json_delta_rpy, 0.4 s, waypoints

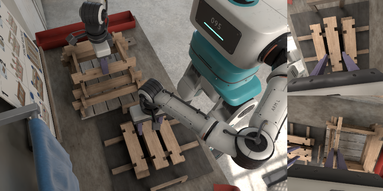R 503 -160 1011, 0 0 -100, -14 -99 0, 11. L 449 94 887, 0 0 -100, 98 -19 0, 62. Base. Camera 658 411 1709, -27 -47 -84, -87 49 1

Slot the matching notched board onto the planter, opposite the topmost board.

{"right": {"position": {"x": 0.4, "y": 0.3, "z": -21.5}, "rotation": {"roll": 0.0, "pitch": -0.1, "yaw": 0.0}, "grip": 0.00}, "left": {"position": {"x": 0.0, "y": 0.1, "z": -14.9}, "rotation": {"roll": -0.2, "pitch": -0.5, "yaw": 0.0}}, "base": {"forward": -0.2, "left": 0.0, "turn_left": 0.0}}
